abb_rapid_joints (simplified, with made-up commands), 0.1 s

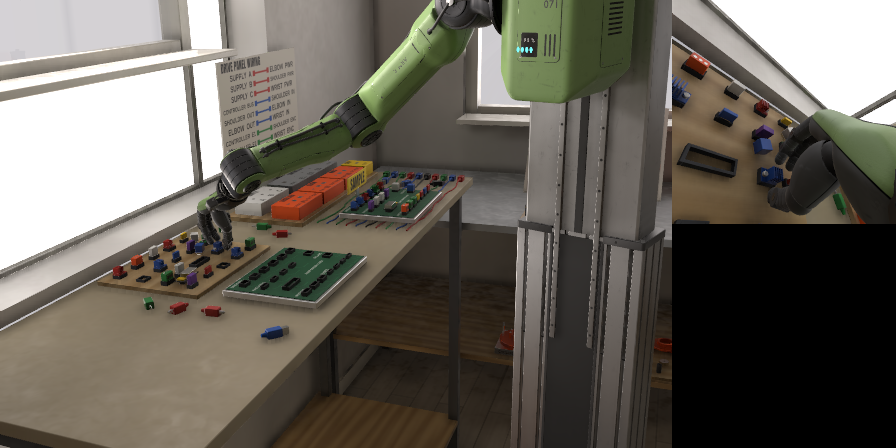R joints 1 46 77 -90 83, 341 -609 34, -22 -13 -97, -4 -99 14, 29, tips 15 25 124, 24 68 125, 6 69 125, -10 40 66. Torso joints 863. Base. Camera 1311 617 545, -70 -65 -30, -67 74 -4
MoveAbsJ [1.1,45.8,77.1,-89.8,83.3], v10, fine, tool0;
g_MoveTo 28.8;
Set_thumb [15.1,25.0,124.4];
Set_index [23.7,68.4,125.3];
Set_middle [6.0,69.2,125.0];
Set_ring [-10.2,40.3,66.1];
Set_torso [862.6];
Set_base [0.0,0.0,0.0];

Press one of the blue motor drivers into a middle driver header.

MoveAbsJ [1.1,45.7,76.7,-89.2,83.4], v30, fine, tool0;
g_MoveTo 29.1;
Set_thumb [15.1,25.0,124.8];
Set_index [23.7,68.0,125.4];
Set_middle [6.0,68.5,125.2];
Set_ring [-10.2,40.3,65.4];
